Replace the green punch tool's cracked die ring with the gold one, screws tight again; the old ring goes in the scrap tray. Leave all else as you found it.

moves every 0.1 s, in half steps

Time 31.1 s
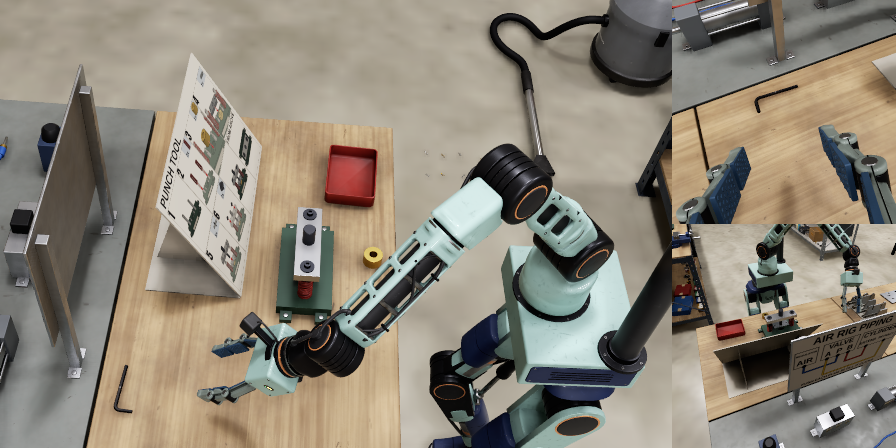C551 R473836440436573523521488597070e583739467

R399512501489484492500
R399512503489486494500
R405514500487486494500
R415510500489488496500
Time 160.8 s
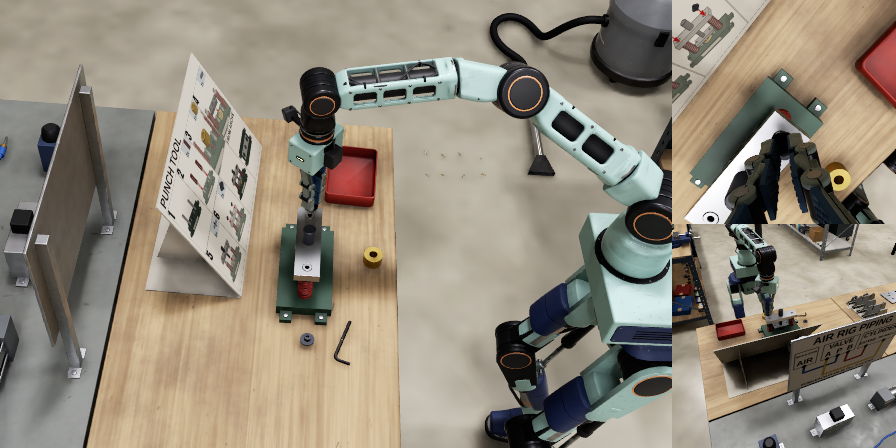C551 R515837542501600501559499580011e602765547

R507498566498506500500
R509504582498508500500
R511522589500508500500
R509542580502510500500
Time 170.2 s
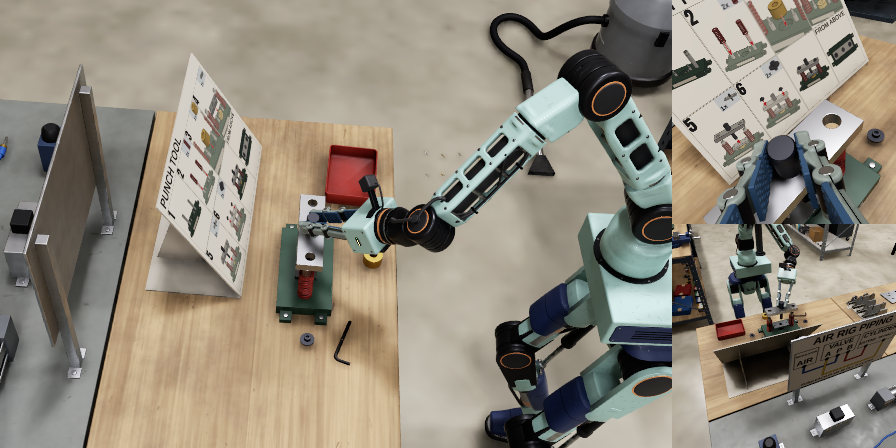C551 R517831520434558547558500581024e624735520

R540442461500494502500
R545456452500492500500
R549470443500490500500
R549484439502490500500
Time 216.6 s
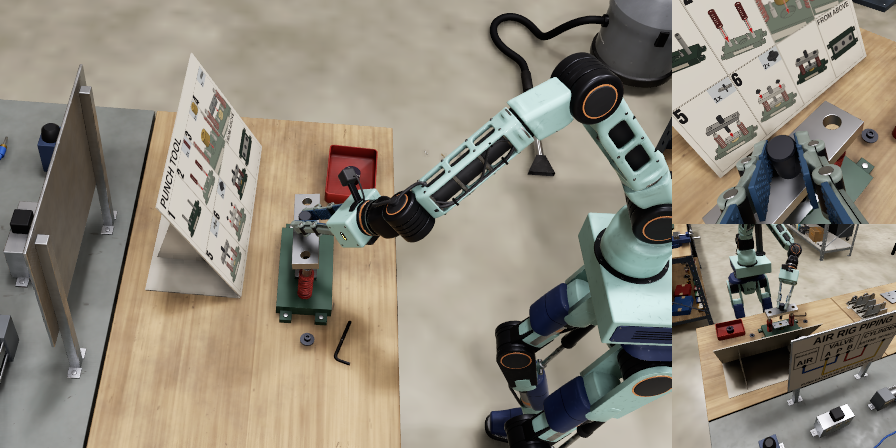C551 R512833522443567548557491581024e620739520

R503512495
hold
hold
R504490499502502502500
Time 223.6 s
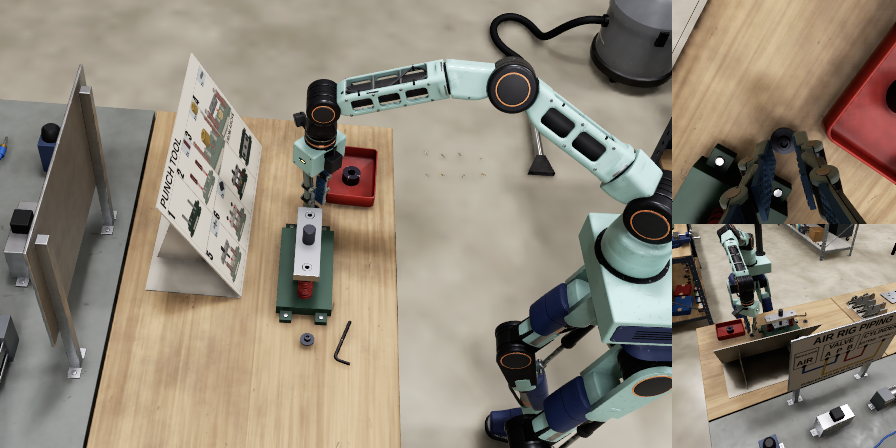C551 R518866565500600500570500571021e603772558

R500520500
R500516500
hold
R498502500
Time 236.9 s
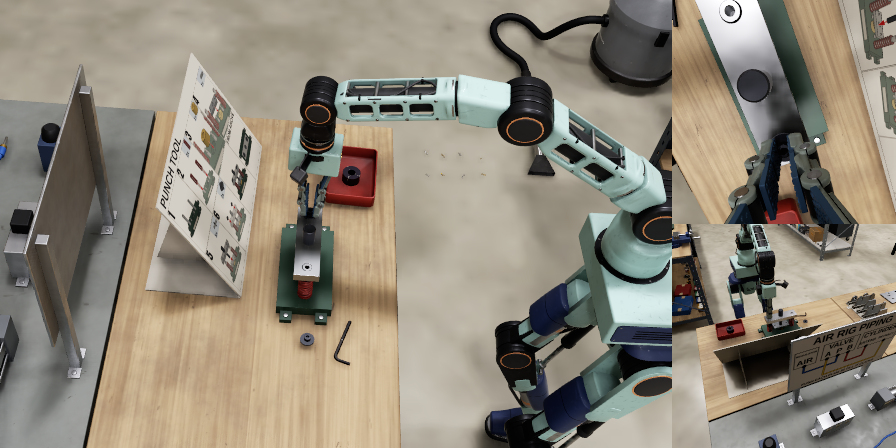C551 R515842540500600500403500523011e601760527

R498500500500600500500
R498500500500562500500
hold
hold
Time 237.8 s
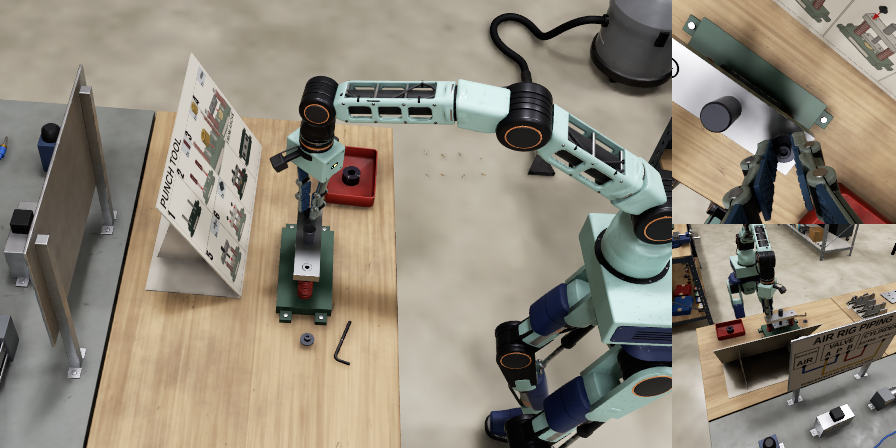C551 R514842540500600500424500565020e601760525

hold
R502500502500492500512
R502500502500456500500
R500498500500416502500
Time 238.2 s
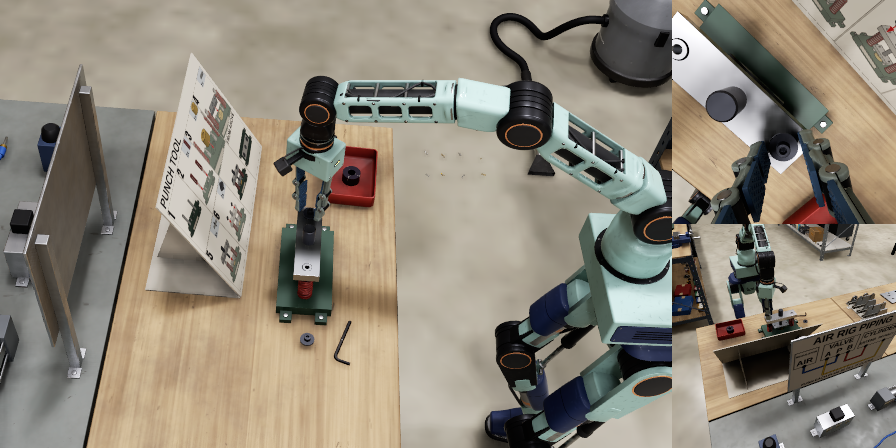C551 R515842540500600500412500547032e601760525

R500498500500396502500
R500498500502392500500
R500498500502394500500
R500500498500394500500
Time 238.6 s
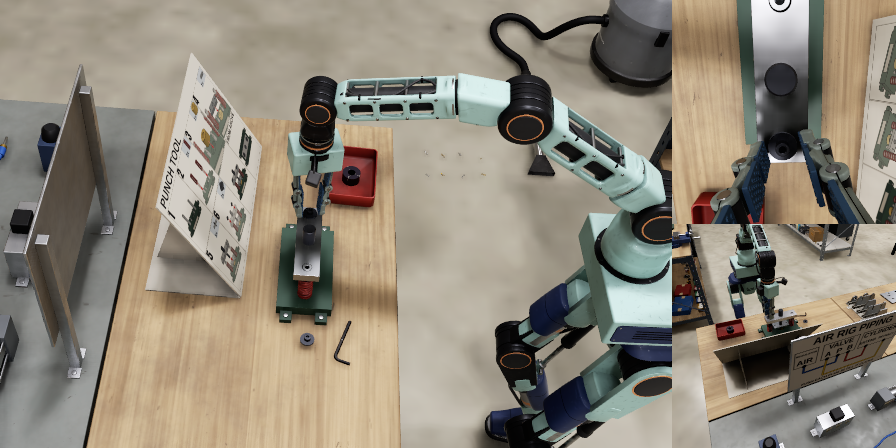C551 R514842540500600500405500469032e601759528

R500500500500392500500
R500500500500392500500
R500500500500394500500
R500500500500394500500
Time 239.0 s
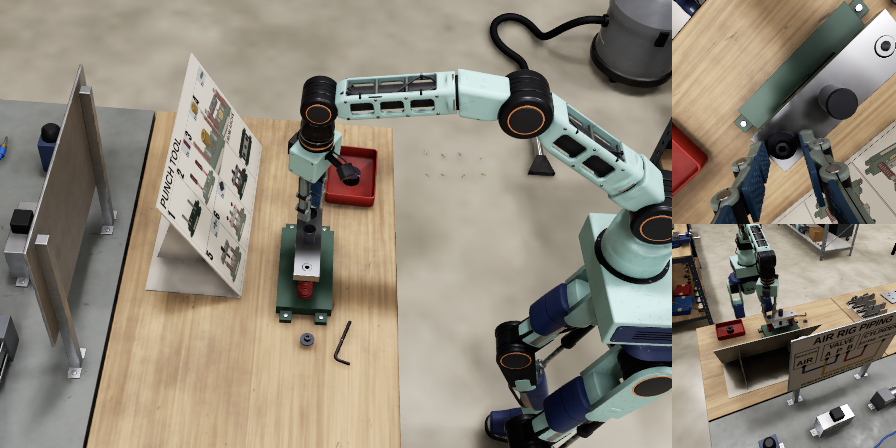C551 R514842540500600500457500410032e601760532

R500502502500392502500
R500502500500392502500
R502500500500394500500
R500500500500394500500
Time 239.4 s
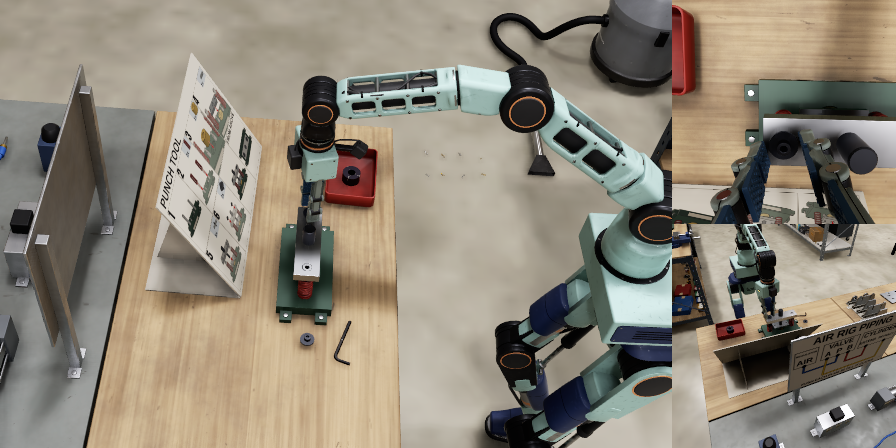C551 R514842540500600500535500406032e602760536

R500500500500394500500
R500500500500394500500e500506522
R500500500502394500500
R500500500500394502500
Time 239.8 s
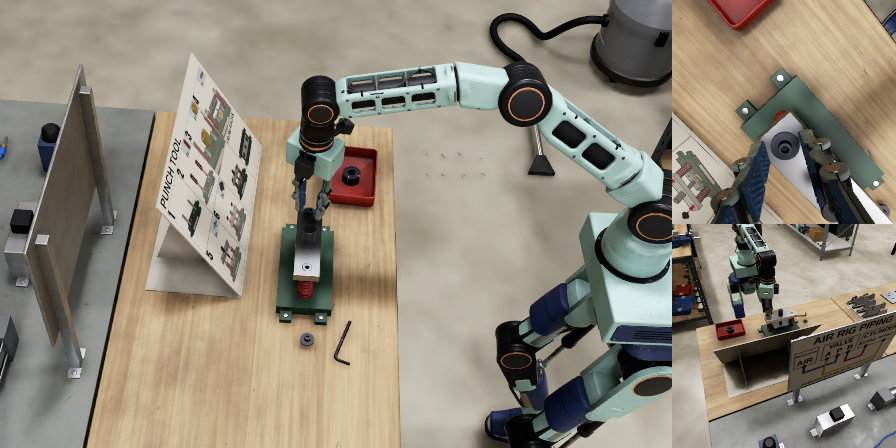C551 R514842540500600500592500460032e602761540

R500500498500394502500
R500500502500392500500
R500502500500392500500
R500502500500394500500
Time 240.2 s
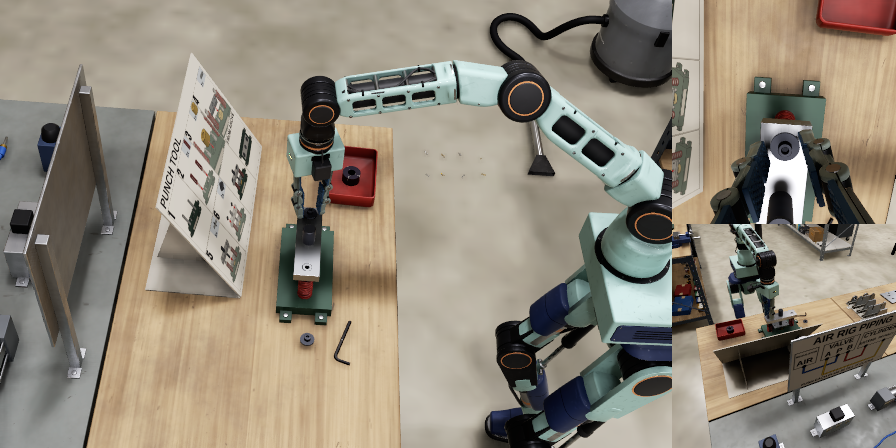C551 R514842540500600500592500539032e602762543

R500500500500394500500
R500500500500392500492
R500502500500394502500
R500502500500400502500
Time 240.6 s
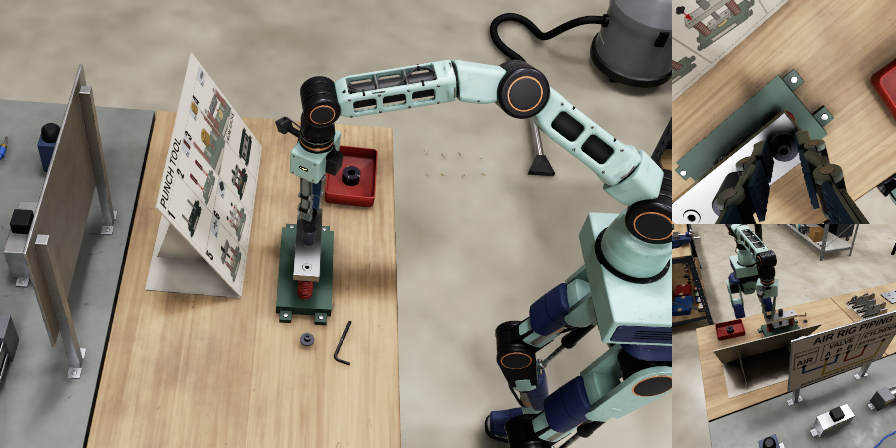C551 R514842540499600500536500593024e602764546

R500502500500438500500
R500502500500478500500
hold
R500498500500502500476
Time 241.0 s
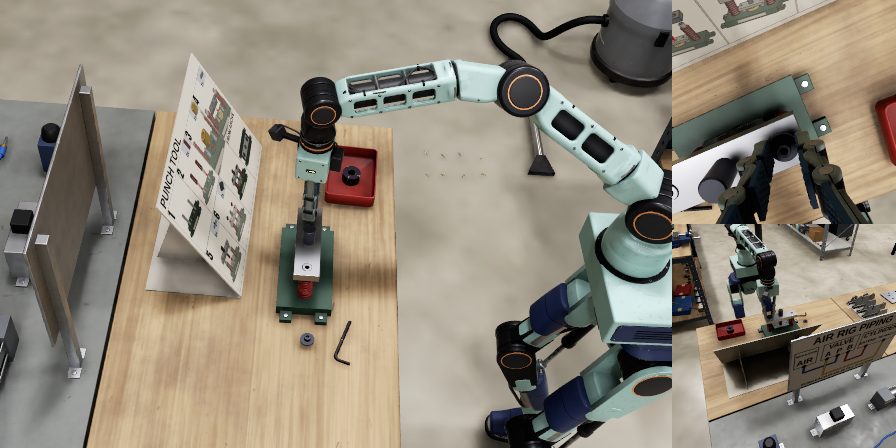C551 R515842540500600500518500598024e602764547

hold
R500500500500500500500
hold
hold
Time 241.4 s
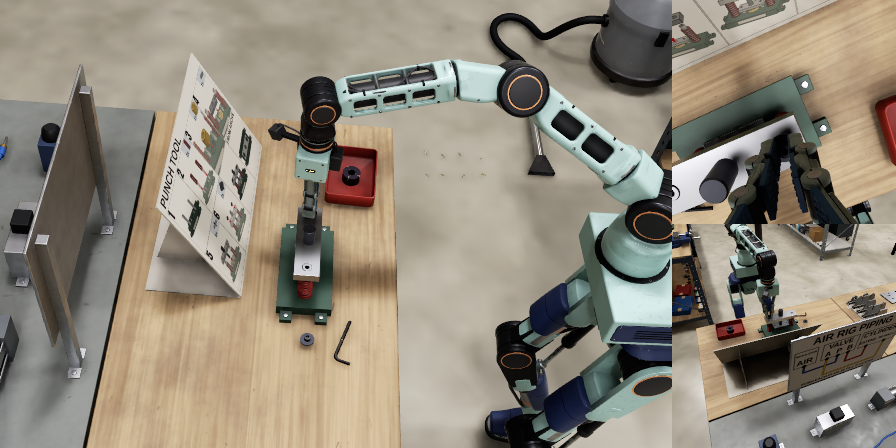C551 R514842540499600500519500598011e602764547

hold
R502502500500544500500e500500500
R502502500500590500500
R502502500500606498500
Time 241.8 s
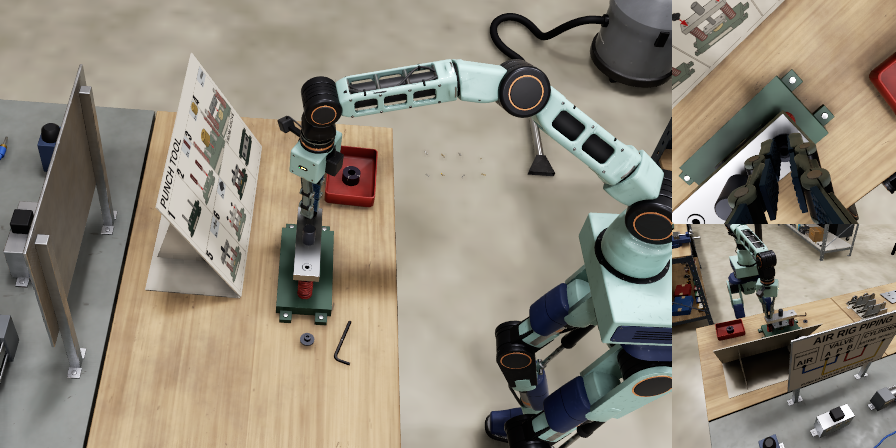C551 R514842540499600500557501582011e602764547

R500502500500608498500
R500502498500608498500
R500502498500606500500
R500502498500606500500
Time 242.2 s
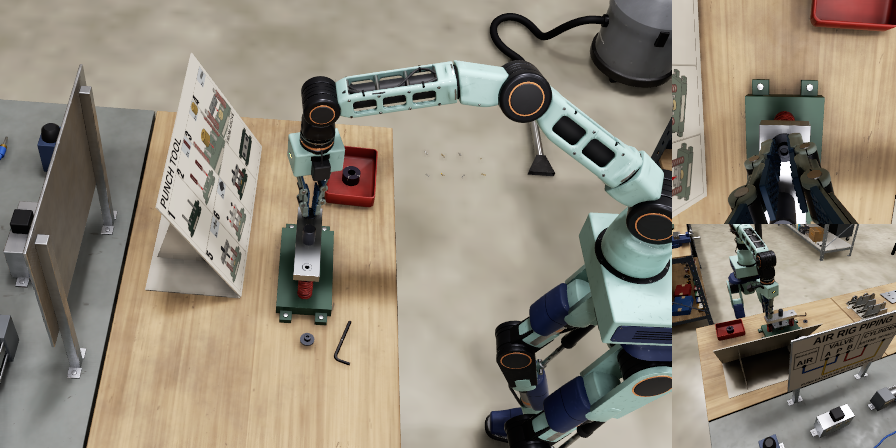C551 R515842540499600500599501515011e602762543

R500502498500608500500
R500502498500606500500
R498502498498606500500
R498502498498606500500
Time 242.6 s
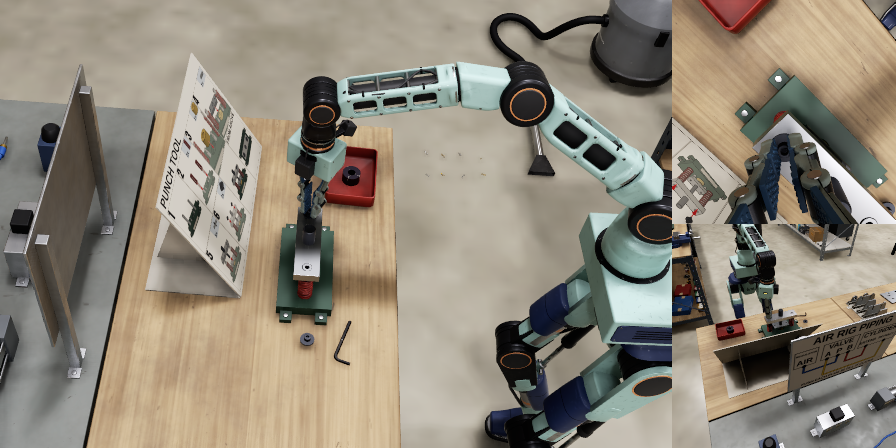C551 R515842540499600500580500439011e602761539

R498502498500608498500
R498502498500608498500
R498502498500608500500
R498502498500606500500
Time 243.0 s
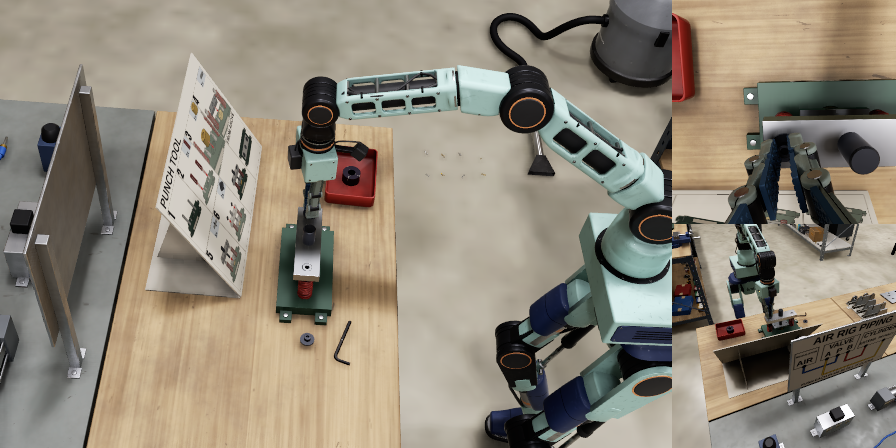C551 R515842540500600500511500401011e602760535

R496502499500608500500e500498490
R496502501500608500500
R496502501500606500500
R496502501500606500500
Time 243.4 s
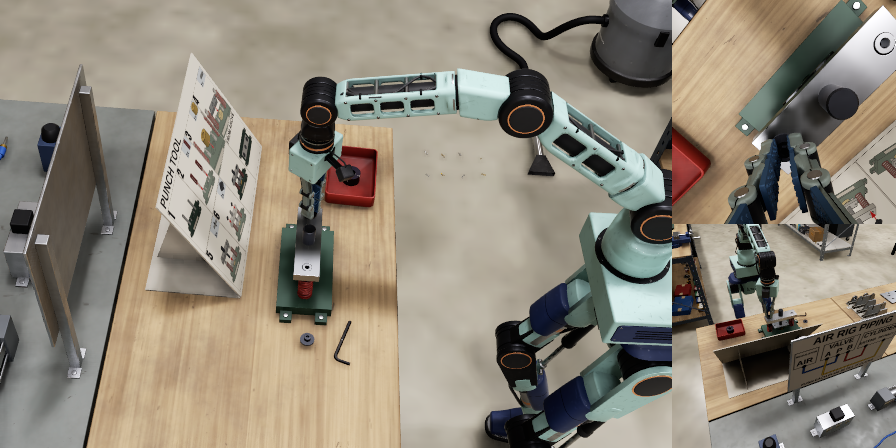C551 R515842540500600500436500423011e601760532

R496502501500608502500
R498500500500608502500
R498500502500606500500
R498500502500608500500
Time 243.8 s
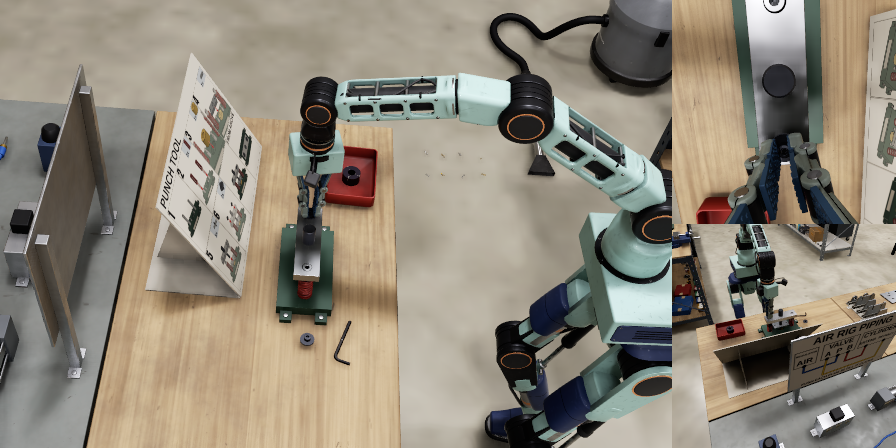C551 R515842540500600500400500493011e601759529

R498500502500606500500
R498500502500606500500
R498500502500600498500
R500500502500562500500
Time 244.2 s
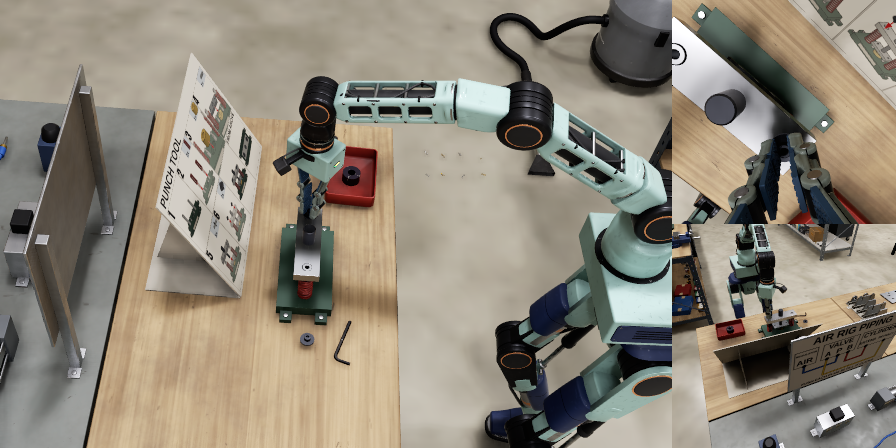C551 R515842540500600499422500562011e601760525

hold
R500500502502504500500
hold
hold
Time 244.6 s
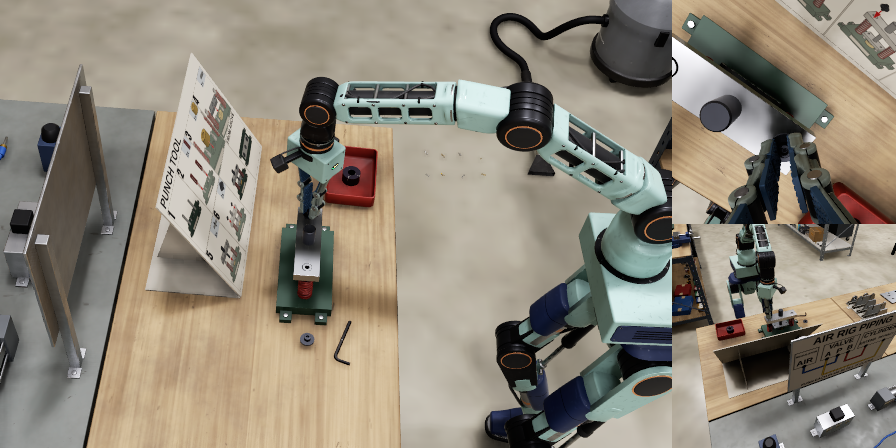C551 R515842540500600500424500566011e601759524

R500500502500500500510
R500500502500500500509
hold
hold
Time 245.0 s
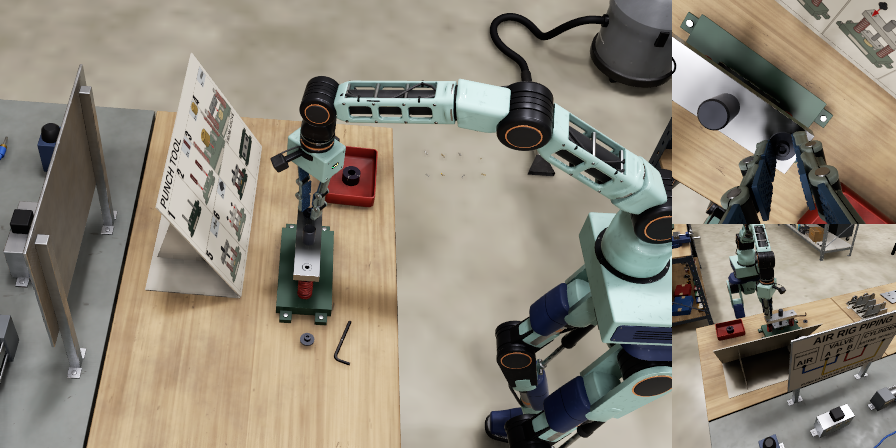C551 R515842540500600500425500566020e601759524

R500500498500492500512
R500500498500454500500
R500500500500414500500
R500498500500396502500
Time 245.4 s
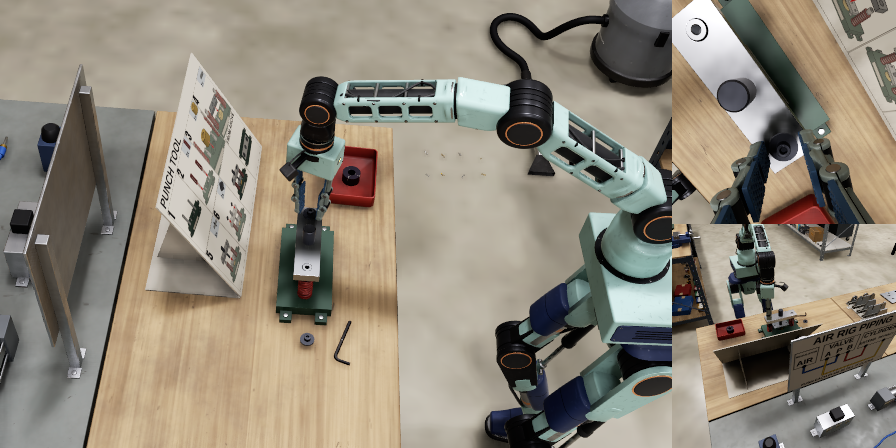C551 R515842540500600500404500528032e601759526

R500498500500394502500
R500498500502392500500
R500500500502392500500
R500500500500394500500
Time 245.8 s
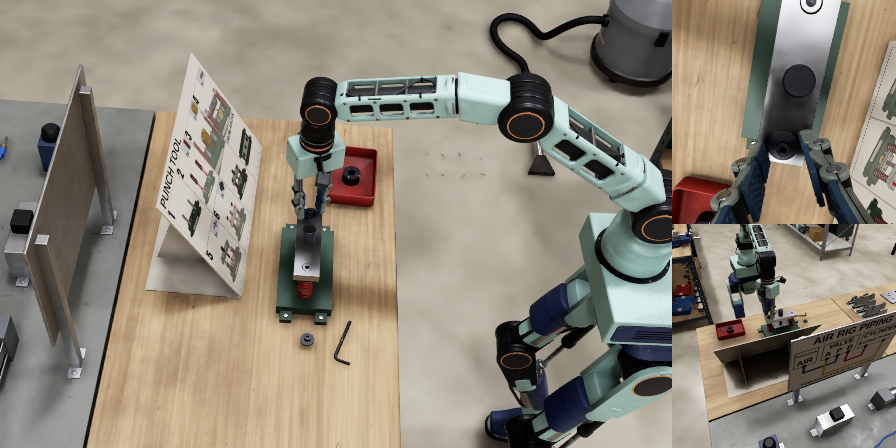C551 R515842540500600500413500450032e601759529

R500500500500394500500
R500500502500394500500
R500502500500392500500
R500500500500392500500
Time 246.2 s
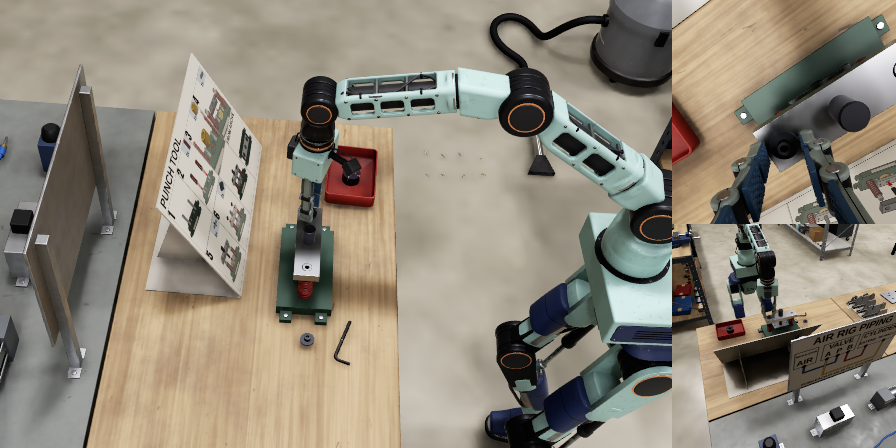C551 R514842540500600500476500403032e602759533

R500500498500394500500e502506524
R500500500500394500500
R500500502500394500500
R500500500500392502500
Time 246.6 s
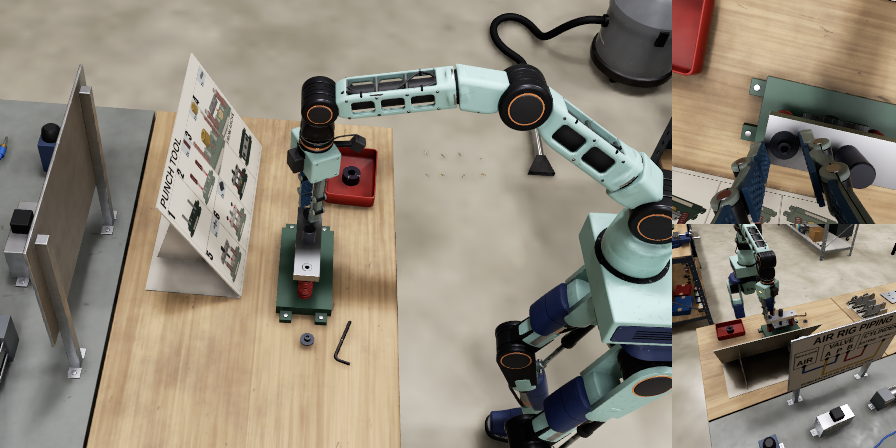C551 R514842540500600500553500415032e602761537

R500500500500392502500
R502500500500394500500
R500500500500394500500
R500500500500394500500
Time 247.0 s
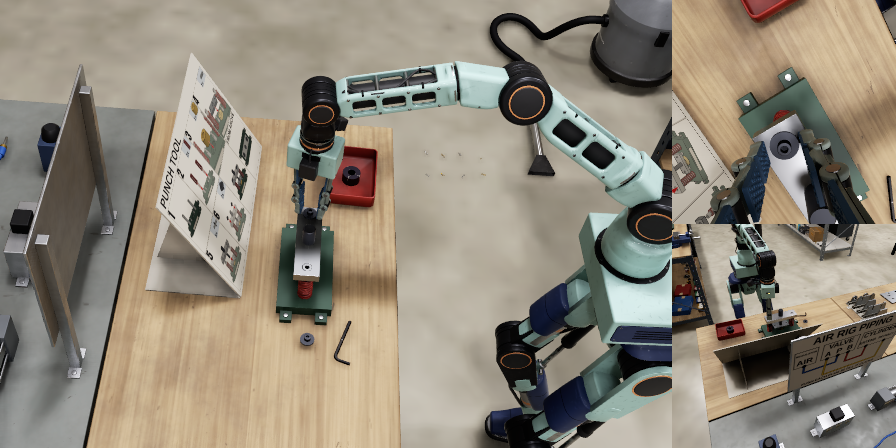C551 R514842540500600500598500480032e602761541

R500500500500392500500
R500502500500394500500
R500502500500394502500
R500500500500394502500
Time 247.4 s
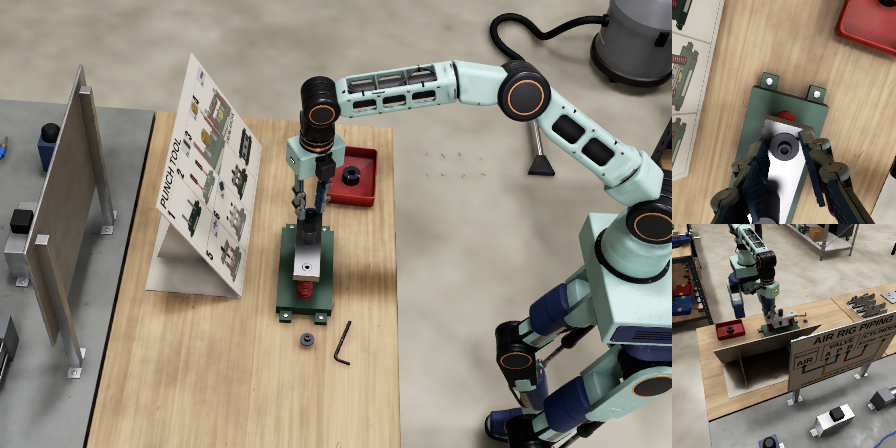C551 R514842540499600500582501557032e602763544

R500500500500394500492
R500502500500394500500
R500504500500400502500
R500502500500438502500
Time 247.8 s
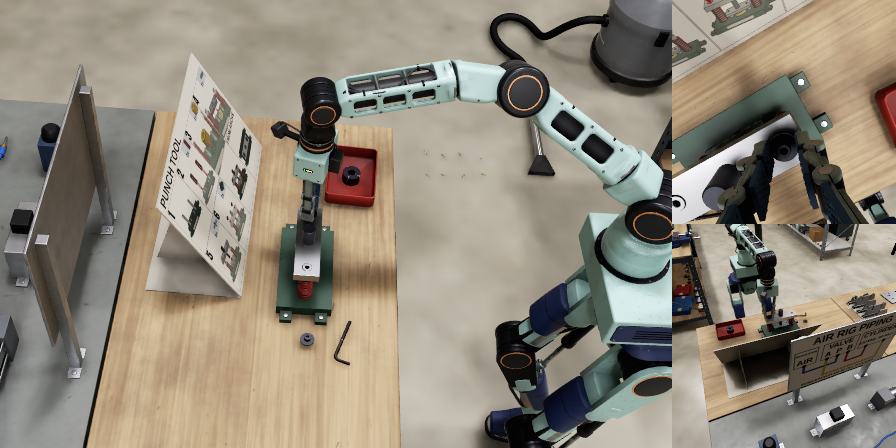C551 R515843540499600500523500597024e602764547

hold
hold
R500500500500500500476
hold
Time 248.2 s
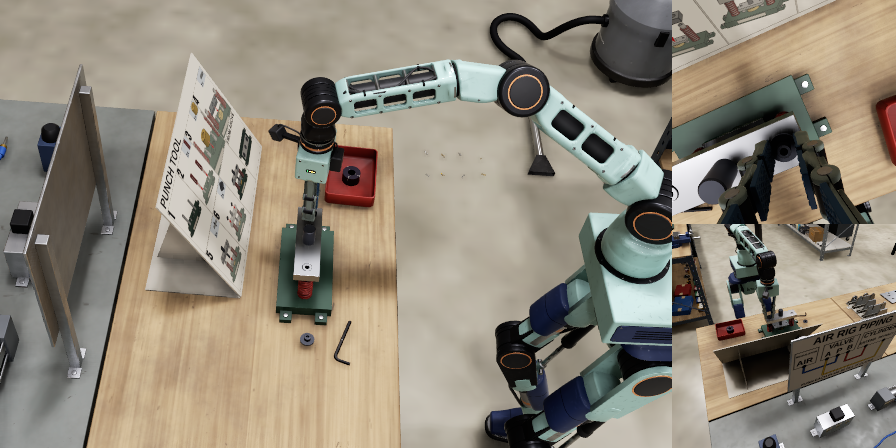C551 R514843540499600500518500598018e602765548

hold
hold
R500500500
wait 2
R500500500500546500500
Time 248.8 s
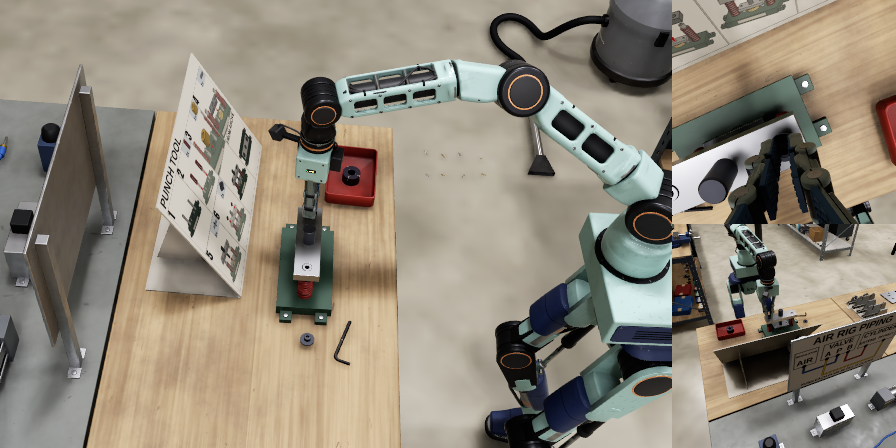C551 R514843540499600500518500598011e602764547

R500500500500590498500e499498492
R500500500500604498500
R500502500500608500500
R500502500500608500500
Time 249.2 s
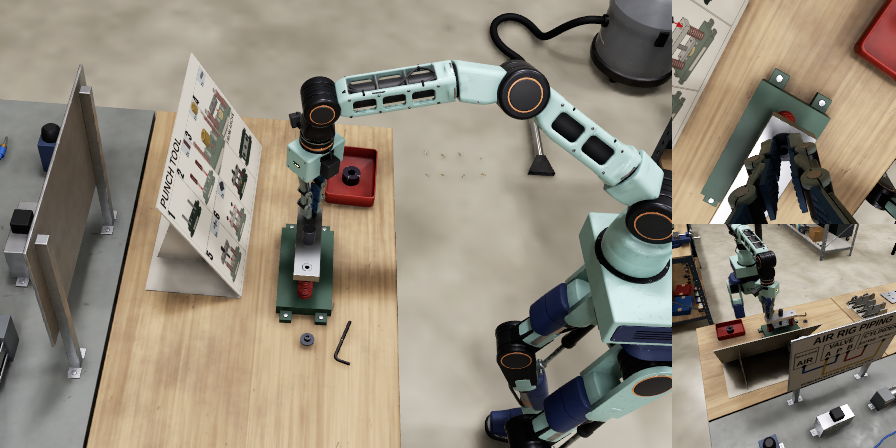C551 R515843540499600500579501561011e602763545

R500502498500606498500
R500502498500606498500
R500500498500606500500
R498502498500606500500
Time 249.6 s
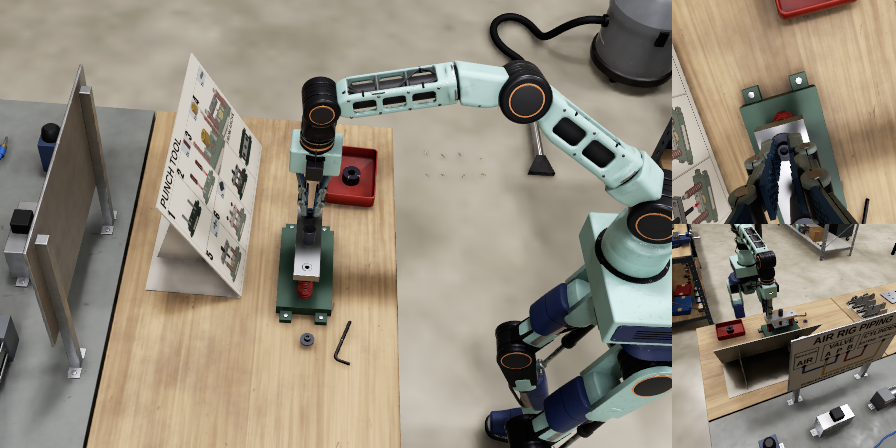C551 R515843540499600500599501485011e602761541

R498502498500608498500
R498500498500608498500
R498500498500608500500
R498500498500606500500
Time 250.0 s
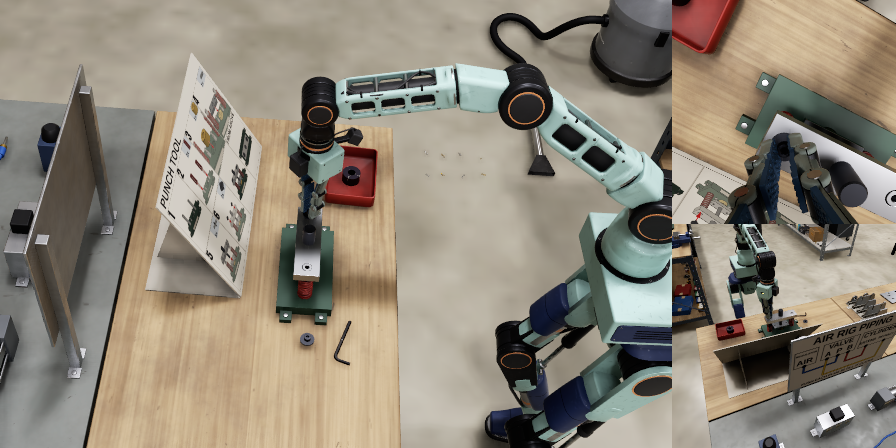C551 R515843540500600500557500418011e602760537

R498500498500606500500
R498500498500608500500
R498500500500606500500
R498500500500606500500e500500490
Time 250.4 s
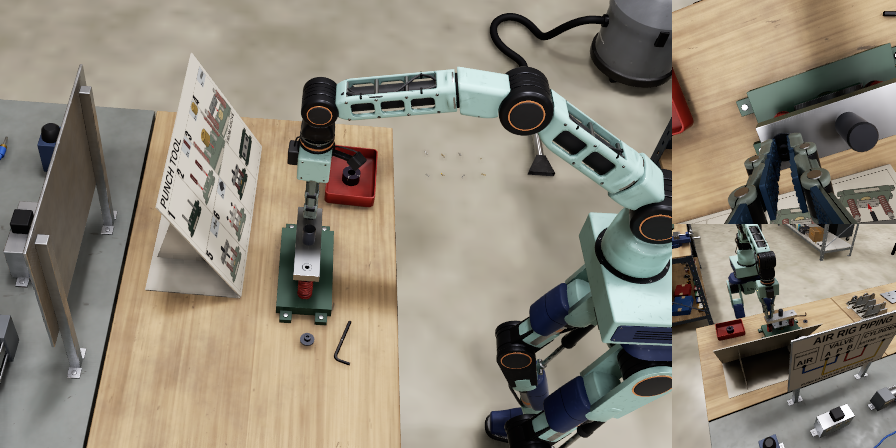C551 R515843540500600500481500402011e602760533

R498500500500606500500
R498500500500608500500
R498500500500608500500
R498500500500608500500
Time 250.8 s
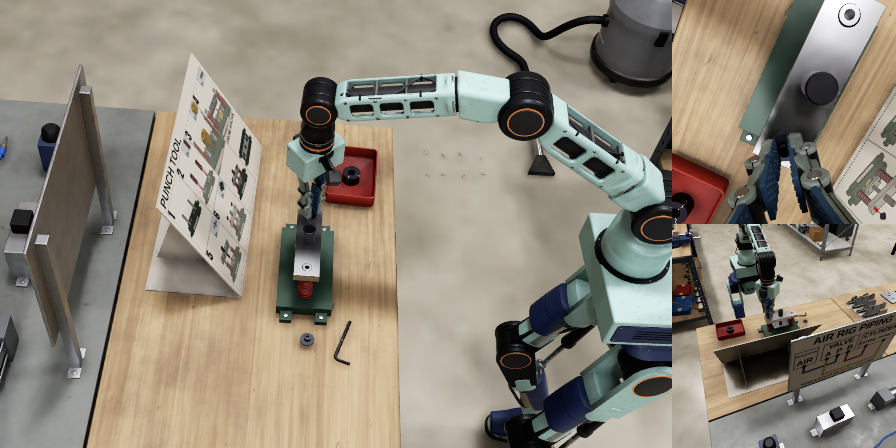C551 R515843540500600500416500445011e601760530

R498500500500608500500
R498500500500606500500
R498500500500606500500
R498500500500606500500
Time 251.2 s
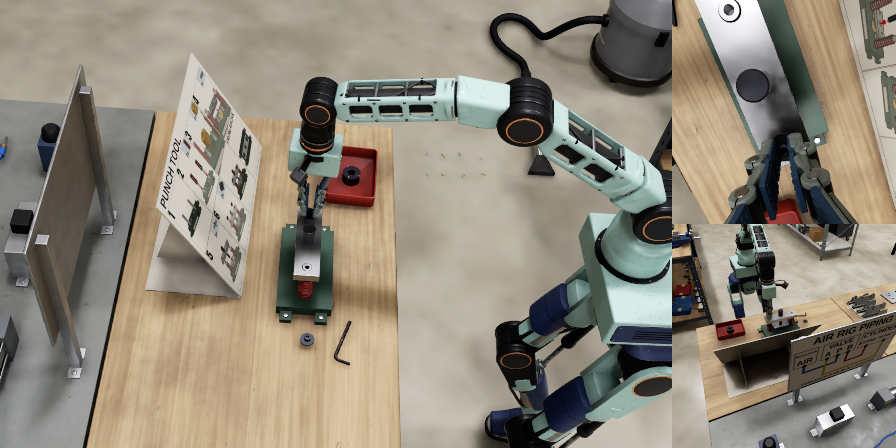C551 R515843540500600500401500513011e601760527

R498500500500600500500
R498500500500564500500
hold
hold
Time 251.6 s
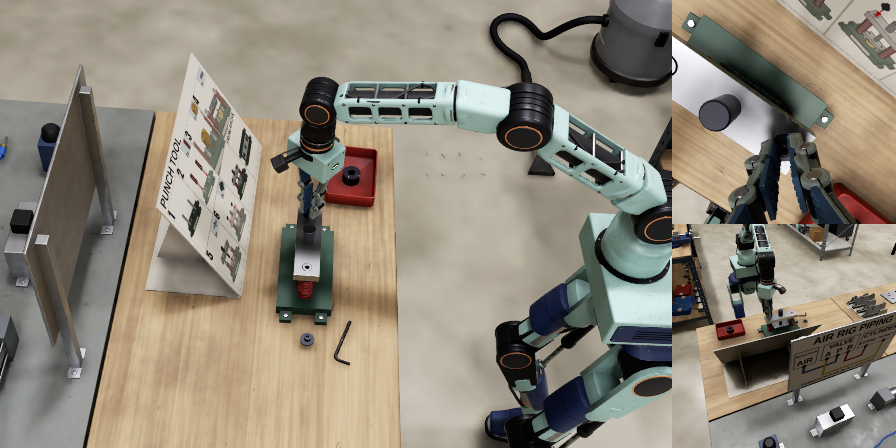C551 R515843540500600500424500565011e601760524

hold
R498500500500500500510
R498500500500500500509
hold
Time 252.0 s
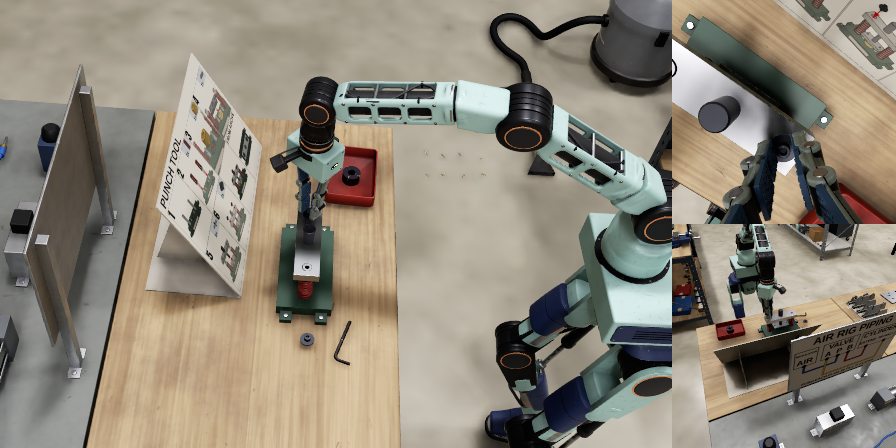C551 R514843540500600500425500566020e600760524

hold
R502500500500474500512
R502500500500432500500
R500498502502404502500
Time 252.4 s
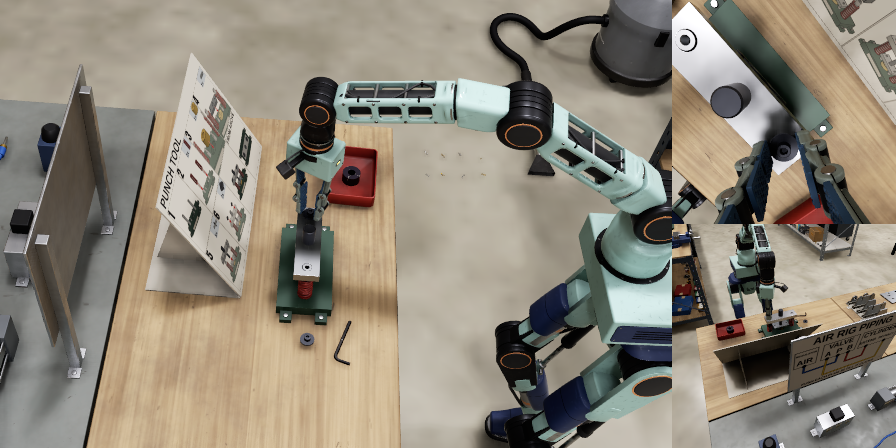C551 R515843540500600500407500537031e601760525

R500498500500394502500
R500498498500394500500
R500500500500392500500
R500500500500392500500
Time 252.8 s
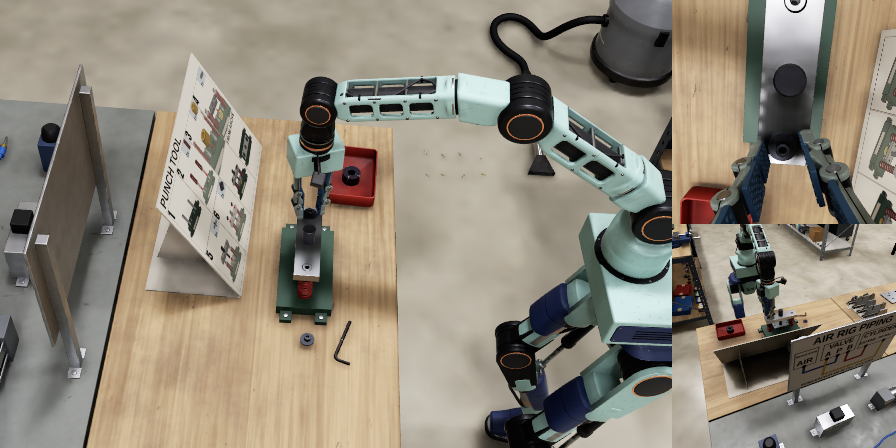C551 R515843540500600500409500459032e601759529

R500500500500392500500
R500500500500392502500
R500502500500394502500
R500500502502394500500
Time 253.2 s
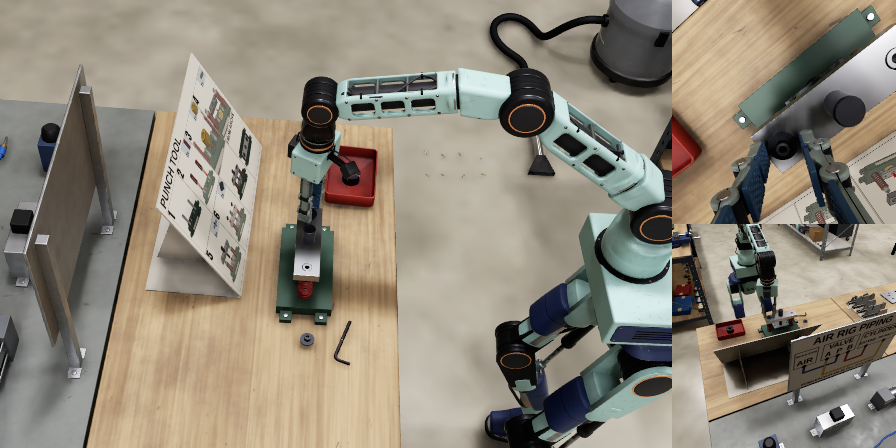C551 R515842540499600500467500406032e602759532

R500500500502394500500
R500500500500394500500e502502524
R500500500500394500500
R500500502500394500500
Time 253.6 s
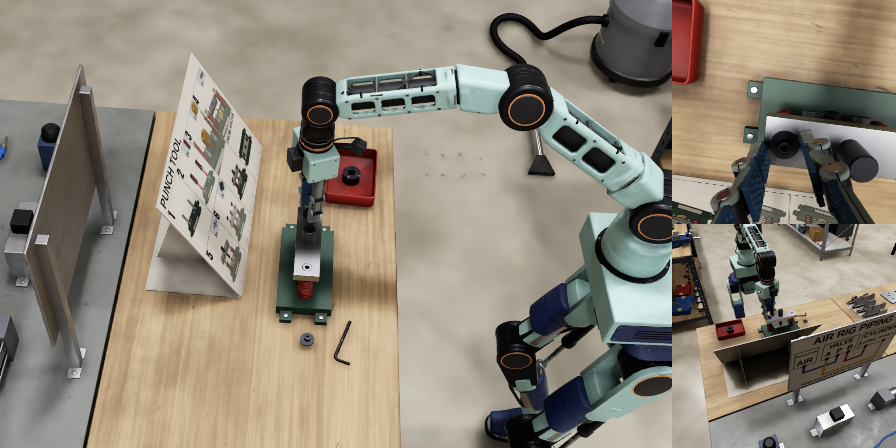C551 R514842540500600500545500411032e602760537

R500500498500394500500
R500500500500394500500
R500500500500394502500
R500502500500392502500
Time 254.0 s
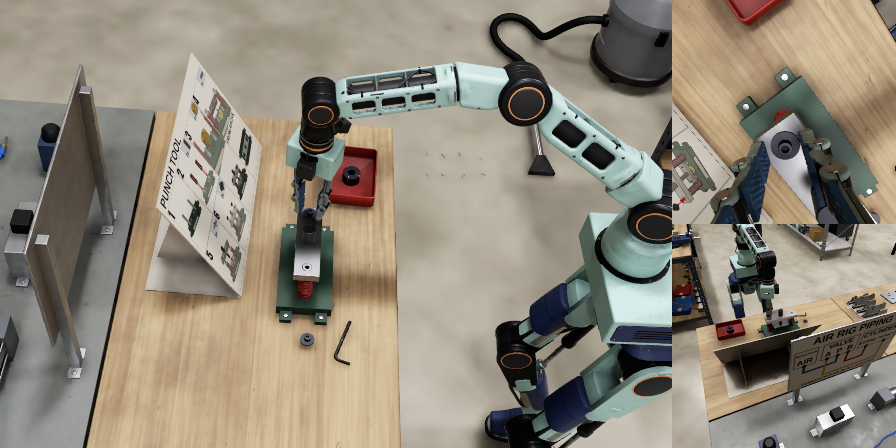C551 R514842540499600500595501470032e602761540

R502500500500392500500
R500500500500392500500
R498500500500394500500
R500500500500394500500
